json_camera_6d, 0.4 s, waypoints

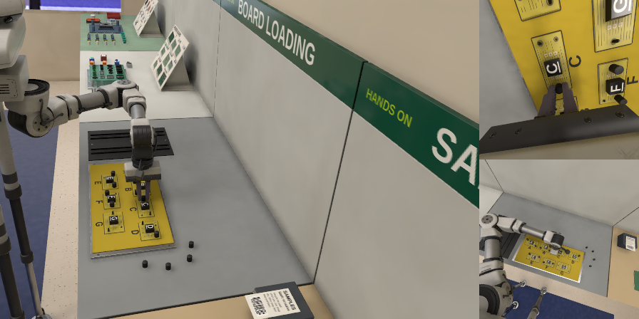R -320 122 1482, -8 87 48, -95 7 -30, 14. Base. Camera 1729, 9 -87 -48
{"arm": {"position": [-0.320, 0.122, 1.482], "rotation": [0.295, 0.483, -0.825, -0.952, 0.074, -0.298], "gripper": 0.014}, "base": [0.000, 0.000, 0.000]}

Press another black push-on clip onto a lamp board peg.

{"arm": {"position": [-0.320, 0.119, 1.480], "rotation": [0.295, 0.483, -0.824, -0.952, 0.074, -0.298], "gripper": 0.027}, "base": [0.000, 0.000, 0.000]}
